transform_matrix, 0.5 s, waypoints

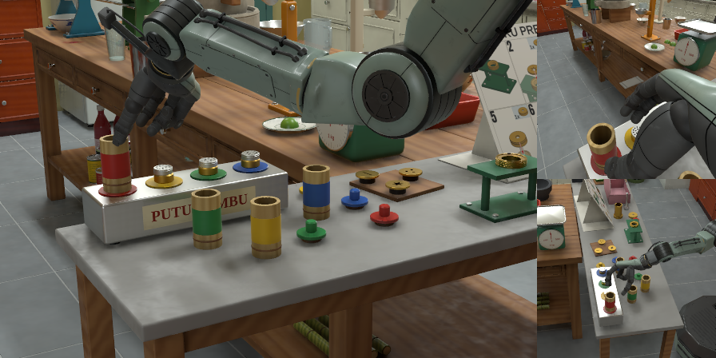R 821 -24 178, 54 18 -82, 32 -95 0, 65, tips 20 14 149, 31 98 150, 8 99 150, -13 49 80. Camera -219 866 520, 62 -72 -30, -76 -65 -2
matrix: 0.782 0.317 0.536 0.821 0.261 -0.948 0.180 -0.024 0.566 -0.001 -0.825 0.178; gripper: 0.065; thumb: 0.020 0.014 0.149; index: 0.031 0.098 0.150; middle: 0.008 0.099 0.150; ring: -0.013 0.049 0.080

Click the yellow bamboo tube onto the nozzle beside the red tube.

matrix: 0.762 0.224 0.608 0.634 0.175 -0.975 0.139 -0.076 0.624 0.001 -0.782 0.137; ring: -0.013 0.048 0.079
